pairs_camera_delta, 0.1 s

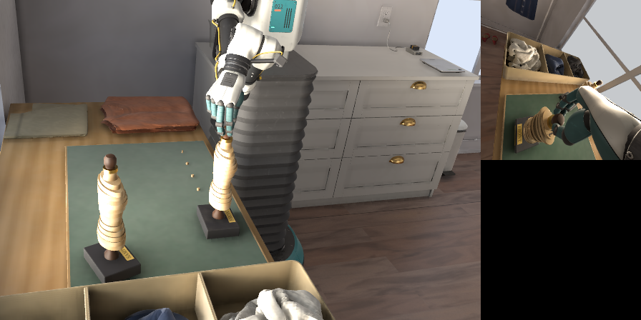R -30 -76 1225, -9 88 47, -36 42 -84, 17, tips 15 28 124, 25 57 125, 7 61 126, -10 41 57, -22 41 52. Base. Camera 822, 11 -87 -47

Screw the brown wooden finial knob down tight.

position x=+0 y=+0 z=+0 rotation rx=-2.3 ry=+18.8 rz=+10.2 grip=-15 thumb thumb_x=+3 thumb_y=+22 thumb_z=-7 index index_x=-3 index_y=-11 index_z=-5 middle middle_x=-1 middle_y=-14 middle_z=-6 ring ring_x=+0 ring_y=+0 ring_z=+0 little little_x=+0 little_y=+0 little_z=+0 | base forward=+0 left=+0 turn_left=+0.0
